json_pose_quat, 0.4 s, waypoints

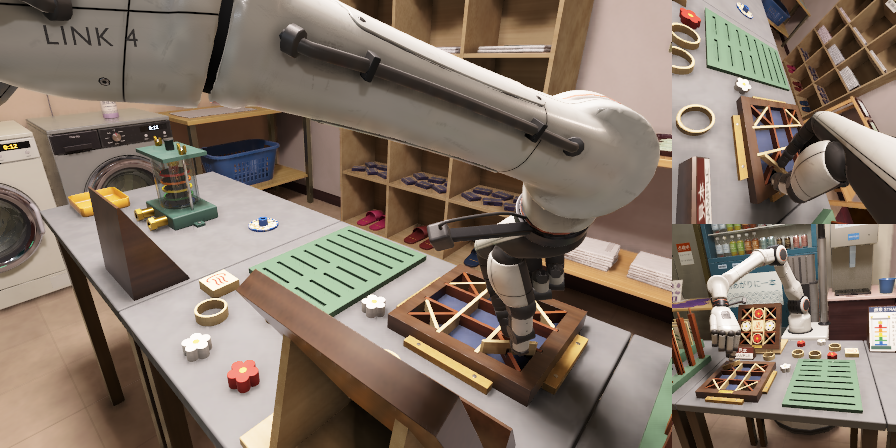R 694 -188 73, 8 -21 -98, 74 67 -8, 2, tips 21 49 177, 22 83 178, 9 62 101, -14 60 90, -30 54 82. Base. Camera 237 -324 416, 64 65 -40, 71 -71 -2
{"arm": {"position": [0.694, -0.188, 0.073], "rotation": [0.080, 0.401, 0.909, -0.078], "gripper": 0.002, "thumb": [0.021, 0.049, 0.177], "index": [0.022, 0.083, 0.178], "middle": [0.009, 0.062, 0.101], "ring": [-0.014, 0.060, 0.090], "little": [-0.030, 0.054, 0.082]}, "base": [0.000, 0.000, 0.000]}

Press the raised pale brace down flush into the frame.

{"arm": {"position": [0.693, -0.190, 0.054], "rotation": [0.077, 0.401, 0.910, -0.070], "thumb": [0.022, 0.049, 0.177], "index": [0.022, 0.084, 0.178], "middle": [0.009, 0.062, 0.105], "ring": [-0.014, 0.058, 0.092], "little": [-0.030, 0.055, 0.084]}}
